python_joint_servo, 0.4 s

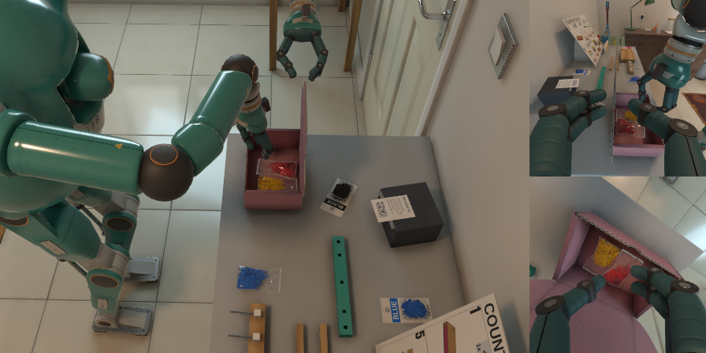R joints 93 33 -77 89 76 -82 -48, 504 -9 120, 16 0 -99, -56 82 -9, 31, tips 0 -24 145, 12 24 146, -12 24 146. L joints 71 49 -45 59 137 -72 9, 598 113 246, 1 -94 -35, -100 0 0, 26, tips 0 22 145, 12 -22 146, -12 -22 146. Torso joints 466. Base. Camera 543 -802 1073, -2 60 -80, 100 3 0
right.servo_j([1.615, 0.572, -1.343, 1.550, 1.324, -1.427, -0.839])
right.gripper.move(0.031)
right.move_thumb(0.000, -0.024, 0.145)
right.move_index(0.012, 0.024, 0.146)
right.move_middle(-0.012, 0.024, 0.146)
left.servo_j([1.239, 0.850, -0.784, 1.026, 2.399, -1.265, 0.156])
left.gripper.move(0.026)
left.move_thumb(0.000, 0.022, 0.145)
left.move_index(0.012, -0.022, 0.146)
left.move_middle(-0.012, -0.022, 0.146)
torso.move(0.466)
base.move(0.000, 0.000, 0.000)

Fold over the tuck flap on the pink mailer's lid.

right.servo_j([1.618, 0.671, -1.372, 1.722, 1.343, -1.422, -1.310])
right.gripper.move(0.030)
right.move_thumb(0.000, -0.024, 0.146)
right.move_index(0.012, 0.023, 0.147)
right.move_middle(-0.012, 0.023, 0.147)
left.servo_j([1.239, 0.852, -0.784, 1.029, 2.397, -1.264, 0.156])
left.gripper.move(0.030)
left.move_thumb(0.000, 0.024, 0.146)
left.move_index(0.012, -0.023, 0.147)
left.move_middle(-0.012, -0.023, 0.147)
